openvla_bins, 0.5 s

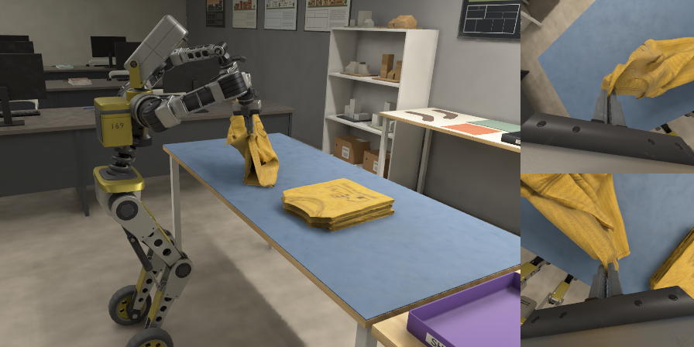R -42 -180 1809, 12 91 40, 97 -4 -23, 5. L -114 -409 2112, 34 81 48, -31 58 -75, 3. Base. Camera 646, 3 -95 -32

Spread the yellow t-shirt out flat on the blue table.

146 84 74 129 91 94 0 96 105 138 144 168 152 4 128 128 128
